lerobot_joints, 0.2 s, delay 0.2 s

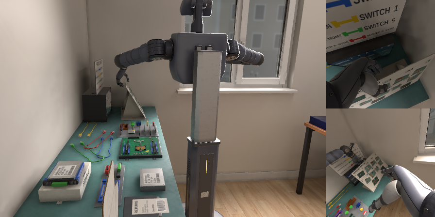R joints 63 66 -73 132 57 -31 90, 450 -71 390, -7 82 -57, 100 9 0, 96, tips 15 -12 123, 21 106 124, 4 106 125, -13 107 122, -28 104 102. L joints 73 34 -67 51 58 -72 111, 746 329 272, 35 -50 -79, -14 -86 48, 39, tips 15 -20 124, 21 -74 125, 4 -74 125, -12 -75 122, -27 -76 109. Torso joints 899. Base. Camera -1315 565 577, 93 -26 -25, -26 -97 1
{"right_j1.pos": 63.4, "right_j2.pos": 66.0, "right_j3.pos": -73.1, "right_j4.pos": 131.8, "right_j5.pos": 56.7, "right_j6.pos": -30.5, "right_j7.pos": 90.1, "right_grip.pos": 100, "right_thumb_x.pos": 15.0, "right_thumb_y.pos": -12.1, "right_thumb_z.pos": 123.1, "right_index_x.pos": 21.1, "right_index_y.pos": 105.7, "right_index_z.pos": 124.2, "right_middle_x.pos": 4.0, "right_middle_y.pos": 106.3, "right_middle_z.pos": 125.3, "right_ring_x.pos": -12.5, "right_ring_y.pos": 106.7, "right_ring_z.pos": 121.6, "right_little_x.pos": -28.2, "right_little_y.pos": 104.4, "right_little_z.pos": 102.2, "left_j1.pos": 72.7, "left_j2.pos": 33.6, "left_j3.pos": -66.6, "left_j4.pos": 50.9, "left_j5.pos": 57.8, "left_j6.pos": -72.5, "left_j7.pos": 110.8, "left_grip.pos": 41, "left_thumb_x.pos": 15.0, "left_thumb_y.pos": -19.6, "left_thumb_z.pos": 124.2, "left_index_x.pos": 21.0, "left_index_y.pos": -73.7, "left_index_z.pos": 125.1, "left_middle_x.pos": 4.1, "left_middle_y.pos": -74.2, "left_middle_z.pos": 125.1, "left_ring_x.pos": -12.4, "left_ring_y.pos": -74.6, "left_ring_z.pos": 121.7, "left_little_x.pos": -27.5, "left_little_y.pos": -76.5, "left_little_z.pos": 109.3, "t1.pos": 899.4, "forward.pos": 0.0, "left.pos": 0.0, "turn_left.pos": 0.0}

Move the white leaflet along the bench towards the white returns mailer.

{"right_j1.pos": 63.4, "right_j2.pos": 66.0, "right_j3.pos": -73.1, "right_j4.pos": 131.9, "right_j5.pos": 56.6, "right_j6.pos": -30.5, "right_j7.pos": 90.2, "right_grip.pos": 100, "right_thumb_x.pos": 14.9, "right_thumb_y.pos": -12.0, "right_thumb_z.pos": 123.1, "right_index_x.pos": 21.1, "right_index_y.pos": 105.6, "right_index_z.pos": 124.3, "right_middle_x.pos": 3.9, "right_middle_y.pos": 106.3, "right_middle_z.pos": 125.3, "right_ring_x.pos": -12.6, "right_ring_y.pos": 106.7, "right_ring_z.pos": 121.6, "right_little_x.pos": -28.2, "right_little_y.pos": 104.3, "right_little_z.pos": 102.2, "left_j1.pos": 71.3, "left_j2.pos": 28.1, "left_j3.pos": -66.8, "left_j4.pos": 43.6, "left_j5.pos": 56.3, "left_j6.pos": -68.6, "left_j7.pos": 110.1, "left_grip.pos": 41, "left_thumb_x.pos": 15.1, "left_thumb_y.pos": -19.2, "left_thumb_z.pos": 124.3, "left_index_x.pos": 20.9, "left_index_y.pos": -73.5, "left_index_z.pos": 125.4, "left_middle_x.pos": 4.1, "left_middle_y.pos": -74.3, "left_middle_z.pos": 125.2, "left_ring_x.pos": -12.5, "left_ring_y.pos": -74.2, "left_ring_z.pos": 121.7, "left_little_x.pos": -27.4, "left_little_y.pos": -76.3, "left_little_z.pos": 109.3, "t1.pos": 899.4, "forward.pos": 0.0, "left.pos": 0.0, "turn_left.pos": 0.0}
